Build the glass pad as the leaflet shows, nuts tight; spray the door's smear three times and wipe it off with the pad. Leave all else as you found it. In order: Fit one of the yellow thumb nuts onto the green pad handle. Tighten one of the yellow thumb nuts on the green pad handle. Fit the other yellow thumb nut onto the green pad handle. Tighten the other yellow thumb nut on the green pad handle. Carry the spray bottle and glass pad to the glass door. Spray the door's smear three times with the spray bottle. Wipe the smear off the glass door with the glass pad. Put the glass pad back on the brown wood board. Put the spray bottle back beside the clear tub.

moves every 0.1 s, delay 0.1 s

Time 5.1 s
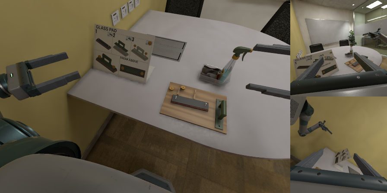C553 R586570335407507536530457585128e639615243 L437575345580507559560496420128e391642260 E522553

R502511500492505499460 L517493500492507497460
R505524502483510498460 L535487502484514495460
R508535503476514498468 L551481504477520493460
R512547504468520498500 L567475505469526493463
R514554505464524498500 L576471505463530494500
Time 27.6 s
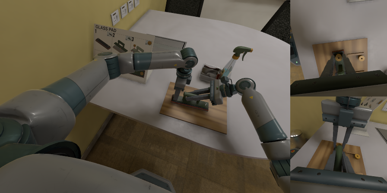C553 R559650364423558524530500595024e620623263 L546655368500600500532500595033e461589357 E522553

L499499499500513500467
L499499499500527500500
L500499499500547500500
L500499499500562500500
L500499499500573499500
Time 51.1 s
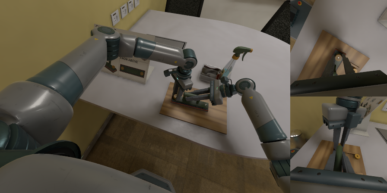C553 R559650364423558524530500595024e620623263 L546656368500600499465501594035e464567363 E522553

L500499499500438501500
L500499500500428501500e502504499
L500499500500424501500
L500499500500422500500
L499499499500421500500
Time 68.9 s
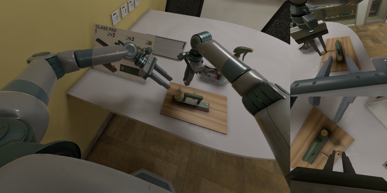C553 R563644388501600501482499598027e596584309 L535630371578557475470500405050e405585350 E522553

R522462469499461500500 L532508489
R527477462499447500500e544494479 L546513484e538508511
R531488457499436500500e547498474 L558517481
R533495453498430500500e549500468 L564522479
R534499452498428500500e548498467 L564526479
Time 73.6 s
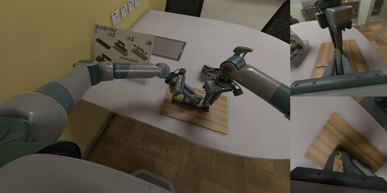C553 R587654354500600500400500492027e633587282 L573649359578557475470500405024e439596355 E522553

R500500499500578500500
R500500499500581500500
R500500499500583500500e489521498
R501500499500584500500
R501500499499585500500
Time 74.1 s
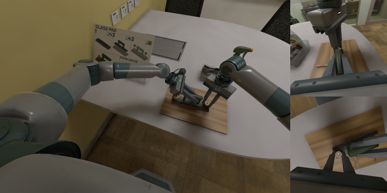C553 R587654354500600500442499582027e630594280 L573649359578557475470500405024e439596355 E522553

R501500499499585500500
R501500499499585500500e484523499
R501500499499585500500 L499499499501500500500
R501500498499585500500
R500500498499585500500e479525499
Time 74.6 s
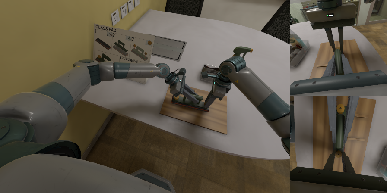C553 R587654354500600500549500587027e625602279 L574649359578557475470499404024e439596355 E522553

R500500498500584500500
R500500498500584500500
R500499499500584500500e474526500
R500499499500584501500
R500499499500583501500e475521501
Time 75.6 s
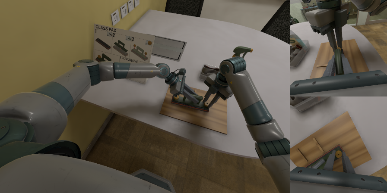C553 R587654354500600500541500409027e612617278 L573649359578557475470500405024e439596355 E522553

R499499499500580500500e499499502
R499499499500570500500e499499502
R499499499500547500500
R499499499500525500500
hold
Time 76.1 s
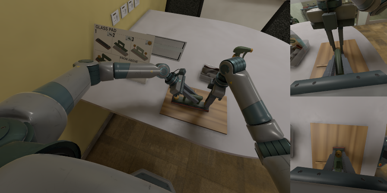C553 R587655354500600500454500411027e611618278 L573649359578557476470500404024e439596355 E522553

hold
hold
hold
R500499499500488500510e515485502
R499499500500473500506e531469503
R500499500500452500500e547448505
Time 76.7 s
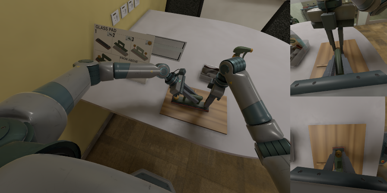C553 R587655354500600500452500412035e612617278 L573649359578557476470500405024e439596355 E522553

R501499498500436500500e545445506
R501499497499424501500
R501500496499419501500
R500499497499417501500
R500499498500416501500
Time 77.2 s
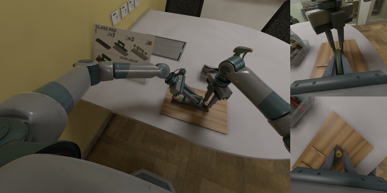C553 R587655354500600500530500405033e627600280 L573649359578557476470500405024e439596355 E522553

R500499499500417501500
R500499499500418501500
R500499499500419500500
R500499499501419500500
R500499499500419500500
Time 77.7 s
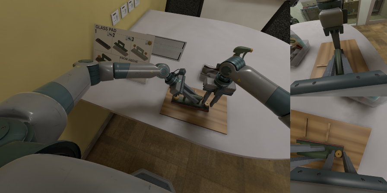C553 R587655354500600500599500483033e631592281 L573649359578557476470500405024e439596355 E522553

R500499499500420500500
R500499499500420500500
R500499500500420500500
R499499499500419501500
R499499499500419501500
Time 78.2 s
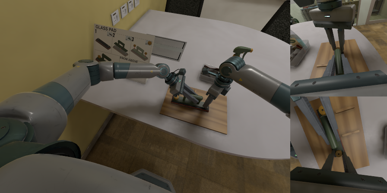C553 R587655354500600500562500578033e633585282 L573649359578557476470500405024e439596355 E522553

R500499499500420500500
R500499499500420500500
R500499499500420500500
R500499499500419500500
R500499499500419500500
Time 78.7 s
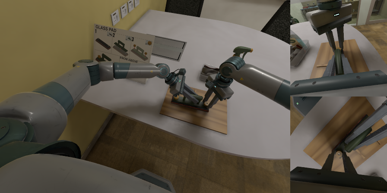C553 R587655354500600500461500592033e634580283 L573649359578557476470500405024e439596355 E522553

R500499499500419500500
R500499499500420500500
R499499499500420500500
R500499499500425500500
R500498500501446500500
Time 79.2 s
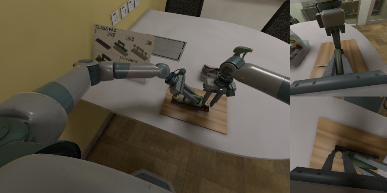C553 R587655354500600500401500510033e635575284 L573649359578557476470500405024e439596355 E522553

R500499499500469500500
R499499499500487500500
R499499499
hold
hold
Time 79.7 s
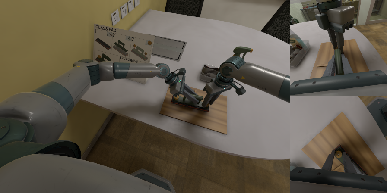C553 R587655354500600500407500463033e635573285 L573649359578557476470500405024e439596355 E522553

R500499499500512500467
R500499499500527500500
R500499499500547500500
R500499500500563500500
R500499499500573500500
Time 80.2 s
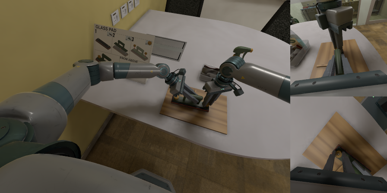C553 R587655354499600500401499484027e635574284 L573649359578557476470500404024e439596355 E522553

R500499500500578500500
R501499500500579500500
R501499500500580500500
R501499499499580500500
R501499499499581500500
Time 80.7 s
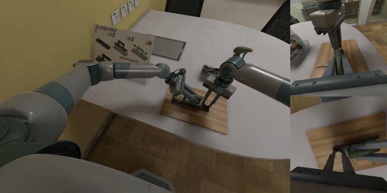C553 R587655354499600500433499574027e635578283 L574649359578557476471500404024e439596355 E522553

R501499499499581500500
R501499499499581499500
R501499499499581499500
R500499499499581500500
R500500499500581500500
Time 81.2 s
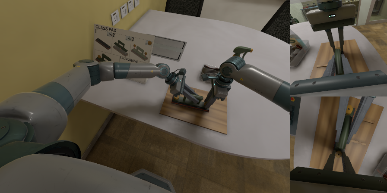C553 R587655354499600500533500594027e634583282 L574649359578557476470500404024e439596355 E522553

R500499499500580500500
R500499499500580500500
R500499499499580500500e491520498
R500499499499581500500
R500499499499581500500
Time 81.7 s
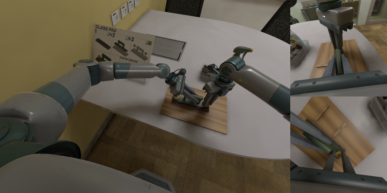C553 R587655354500600500599500516027e632589281 L574649359578557475470500405024e439596355 E522553

R500499499500581500500
R500500498500582500500
R500499499500583500500
R500499499500584500500
R499499499500584500500
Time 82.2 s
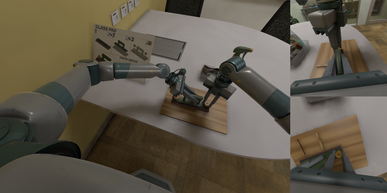C553 R587655354500600500560500420027e629597280 L573649359578557475470500405024e439596355 E522553

R499499499500584500500
R499499499500579500500
R500499499499557500500
R500499499499533500500
hold
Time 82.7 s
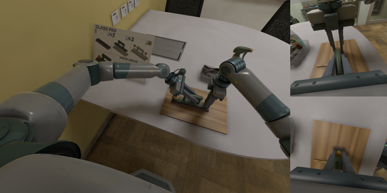C553 R587655354500600500461500408027e624605279 L573649359578557476470500405024e439596355 E522553

R500499499500505500500
hold
hold
hold
R500499499500488500510
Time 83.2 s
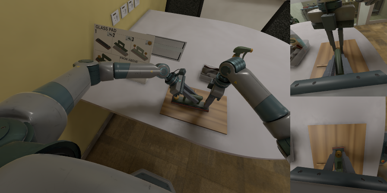C553 R587655354500600500450500414027e623606279 L573649359578557476471500404024e439596355 E522553

R500499499500473500506e507487504
R499499499500452500500e514476505
R500499499500435500500
R500499499500424500500
R500499499500419500500
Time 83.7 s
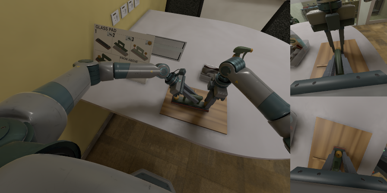C553 R587655354500600500487500401033e627600280 L573649359578557476470500404024e439596355 E522553

R500499499500418500500
R499499499500418500500
R499499499500419500500
R500499499500419500500
R500499499500419500500
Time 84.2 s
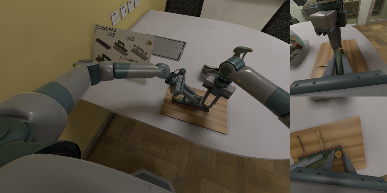C553 R587655354500600500581500442033e631592281 L573649359578557476470500404024e439596355 E522553

R500498499500420501500
R499499499500420501500
R499498499500420501500
R499499499500419500500
R500498499500419500500
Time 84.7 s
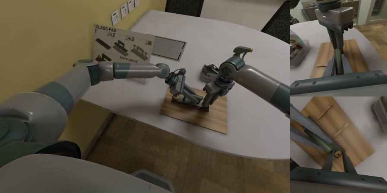C553 R587655354500600500590500543033e633585282 L573649359578557476470500404024e439596355 E522553

R500499499500419500500
R500499499500420500500
R500499499500420500500
R500499499500420500500
R499498499500420500500
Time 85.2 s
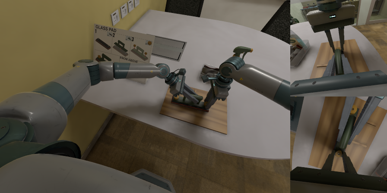C553 R587655354500600500505500600033e634580283 L573649359578557476470500404024e439596355 E522553

R500499499500419500500
R500499499500419500500
R500499499500419500500
R500499499500420500500
R500499500500420500500
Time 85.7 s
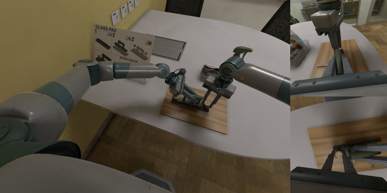C553 R587655354500600500415500552033e635576284 L573649359578557476470500404024e439596355 E522553

R500499499500424500500
R499499499500443500500
hold
hold
R500499499500495500500
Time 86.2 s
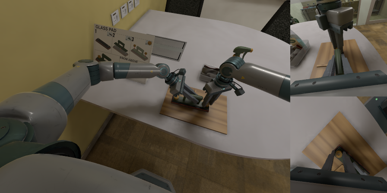C553 R587655354500600500406500467033e635572285 L573649359578557476470500404024e439596355 E522553

hold
R500499499
hold
R499499499500502500467
R499499499500513500500
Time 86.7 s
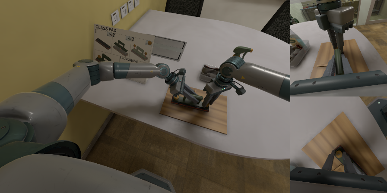C553 R587655354500600500407500463033e635572285 L573649359578557476470500404024e439596355 E522553

R500499499500527500500
R500499499500546500500
R500499499500562500500
R500499499500573500500
R500499499500578500500
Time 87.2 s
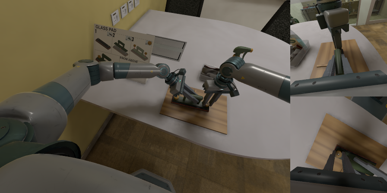C553 R587655354499600500401499511026e635574285 L573649359578557476470500404024e439596355 E522553

R500499499500579500500
R500499499499580499500
R500499500499580500500
R500499499499581500500
R500499499500581500500
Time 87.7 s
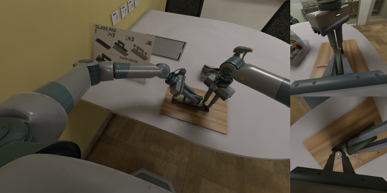C553 R587655354499600500460500592026e635578284 L574649359578557476470500405024e439596355 E522553

R500499499500581500500
R500499499500580500500
R500499499499580500500
R500499499499580500500
R500499499499581500500
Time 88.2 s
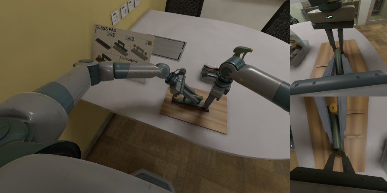C553 R587655354500600500561500579026e634583282 L574649359578557475470500405024e439596355 E522553

R500499499500581500500
R500499499500581500500
R500499499500581500500
R500499499500580500500
R499499499500580500500
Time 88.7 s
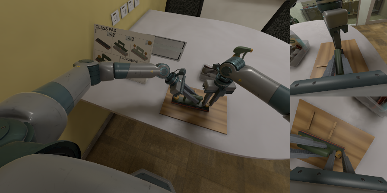C553 R587655354499600500599501484026e632588281 L574649359578557476470500405024e439596355 E522553

R499499499500580500500
R500499499500581500500
R500499499499582500500
R500499499499583500500
R500499499499584500500
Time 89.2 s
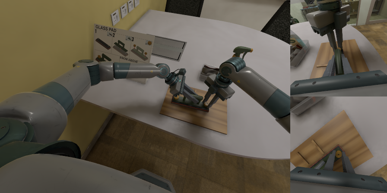C553 R587655354499600500533501406026e630595280 L573649359578557475470500405024e439596355 E522553

R499499499499580500500
R499499499500560500500
hold
hold
hold
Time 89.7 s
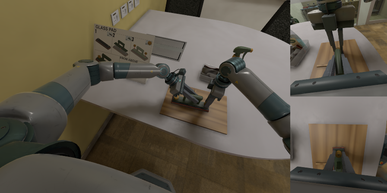C553 R587655354500600500452500412026e626602279 L573649359578557476470500404024e439596355 E522553

R500499499500502500500
hold
hold
R500499499500488500510
R500499499500473500507
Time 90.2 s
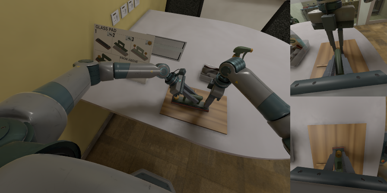C553 R587655354500600500450500414026e626602279 L573649359578557476470500404024e439596355 E522553

R499499499500452500500
R499499499500435500500
R500499499500424500500
R500499499500419500500
R500499499500418500500
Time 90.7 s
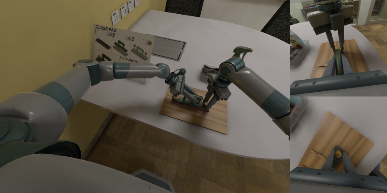C553 R587655354500600500519500402033e628598280 L573649359578557476470500404024e439596355 E522553

R500499499501418500500
R499499499501419500500
R500498500501419500500
R500499499500419500500
R500498500500419500500
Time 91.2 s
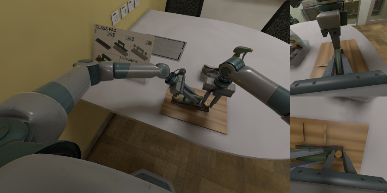C553 R587656354500600500596500471033e632590281 L573649359578557476470500404024e439596355 E522553

R499499499500420500500
R499499499500420500500
R499499499500420500500
R500499499500419500500
R500499499500419500500
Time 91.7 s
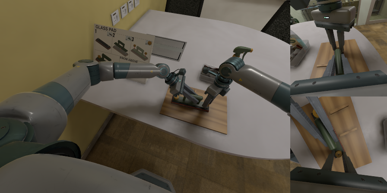C553 R587656354500600500572500570033e633584282 L573649359578557476470500404024e439596355 E522553

R500499499500419500500
R500499499500420500500
R500499499500420500500
R500498499500420500500
R500499499500420500500
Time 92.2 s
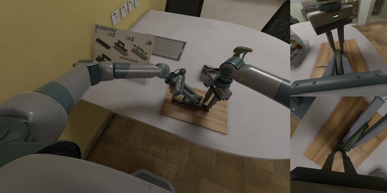C553 R587656354500600500473500596033e635579283 L573649359578557476470500404024e439596355 E522553

R500498499500420500500
R499499499500419500500
R499499499500419500500
R500499500500419500500
R500499499500424500500
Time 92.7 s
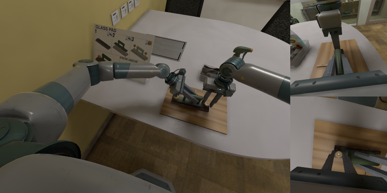C553 R587655354499600500403499523033e635575284 L573649359578557476470500405024e439596355 E522553

R499499499500443500500
hold
hold
hold
hold
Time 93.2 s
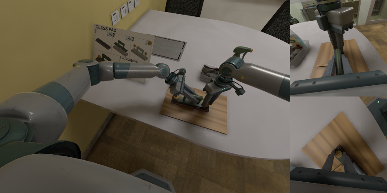C553 R587656354499600500407499464033e635572285 L573649359578557476470500405024e439596355 E522553

R500499499
hold
R500499499500502500467
R500499499500512500500
R500499499500527500500
R500499499500546500500
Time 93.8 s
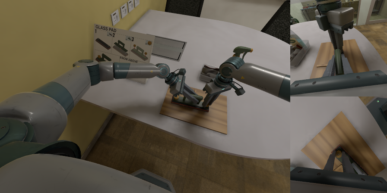C553 R587656354499600500405499468025e635572285 L573649359578557476470500405024e439596355 E522553

R500499499500562499500
R500499499500573499500
R501499500500578499500
R501499499500580500500
R501499499500580500500
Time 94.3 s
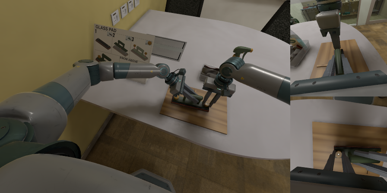C553 R587656354499600500413499550025e635575284 L573649359578557476470500404024e439596355 E522553

R501499499500580500500
R501499499499580500500 L499499499
R501499499499581500500
R501499499499581500500
R500499499499581500500
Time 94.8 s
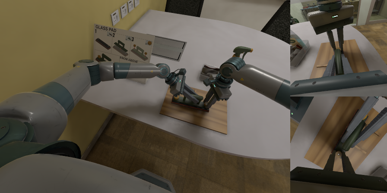C553 R587656354499600500502500600025e635580283 L574649359578557476470500404024e439596355 E522553

R500499499499580500500
R500499499499580500500
R500498499499581500500
R500498499499581500500
R500498499499581500500
